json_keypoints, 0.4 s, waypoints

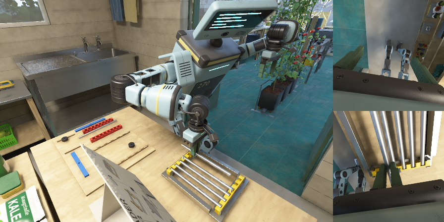R 416 -412 87, -2 0 -100, 16 -99 0, 11. L 352 175 275, 0 0 -100, 0 -100 0, 110. Base. Camera 782 -807 597, -70 50 -51, 59 81 -2
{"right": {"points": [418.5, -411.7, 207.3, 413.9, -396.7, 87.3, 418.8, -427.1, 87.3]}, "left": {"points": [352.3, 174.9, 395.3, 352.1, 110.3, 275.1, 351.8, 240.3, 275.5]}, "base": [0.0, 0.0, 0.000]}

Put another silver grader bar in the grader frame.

{"right": {"points": [440.1, -390.9, 200.2, 437.0, -380.9, 80.3, 440.2, -400.7, 80.2]}, "left": {"points": [352.0, 175.0, 395.1, 351.8, 110.3, 274.9, 351.5, 240.3, 275.3]}, "base": [0.0, 0.1, 0.000]}
